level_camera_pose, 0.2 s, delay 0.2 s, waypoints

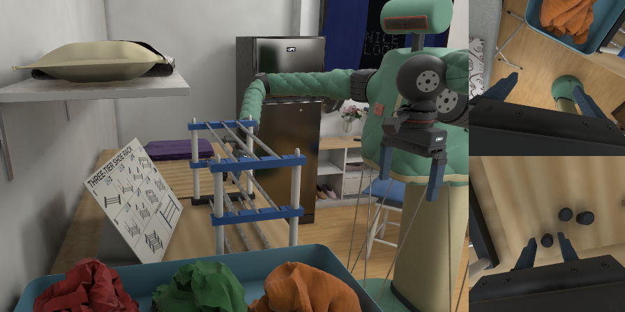R 0 550 1471, -25 97 -6, -23 0 97, 42. L 345 284 714, 0 100 0, -40 0 92, 110. Base. Camera 590, 0 30 95, 100 1 0
R500637618475597494477500597042 L586571429500600500460500592110 B500500500

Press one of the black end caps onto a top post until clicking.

R500639618475597494477500597042 L586571428500600500461500592110 B500501500
